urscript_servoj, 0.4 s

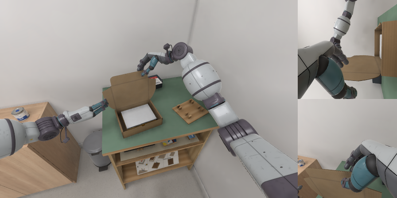R joints 58 21 -28 83 72 -69 23, 800 2 1162, -20 68 -71, 93 35 8, 27, tips 21 34 153, 30 82 154, 6 81 154. L joints 81 71 -108 106 -129 -37 140, 654 251 1035, 89 -35 -27, 20 87 -46, 76, tips 21 -10 153, 29 -106 154, 6 -106 154. Torso joints 560. Base. Head -3 42. Camera 123 -4 1547, 74 -4 -67, -5 -100 0
servoj([1.0202, 0.3614, -0.4927, 1.4563, 1.2489, -1.1998, 0.4016]) # right
rq_move(197) # right
set_thumb([0.021, 0.034, 0.153]) # right
set_index([0.030, 0.082, 0.154]) # right
set_middle([0.006, 0.081, 0.154]) # right
servoj([1.4057, 1.2403, -1.8853, 1.8503, -2.2455, -0.6447, 2.4430]) # left
rq_move(93) # left
set_thumb([0.021, -0.010, 0.153]) # left
set_index([0.029, -0.106, 0.154]) # left
set_middle([0.006, -0.106, 0.154]) # left
set_torso([0.560])
set_base([0.000, 0.000, 0.0000])
set_head([-0.0512, 0.7317])

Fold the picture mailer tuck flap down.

servoj([1.0047, 0.3515, -0.5019, 1.4643, 1.2314, -1.1800, 0.4021]) # right
rq_move(222) # right
set_thumb([0.021, 0.040, 0.153]) # right
set_index([0.030, 0.076, 0.154]) # right
set_middle([0.006, 0.074, 0.154]) # right
servoj([1.4057, 1.2399, -1.8855, 1.8492, -2.2458, -0.6457, 2.4439]) # left
set_base([0.000, 0.000, -0.0004])
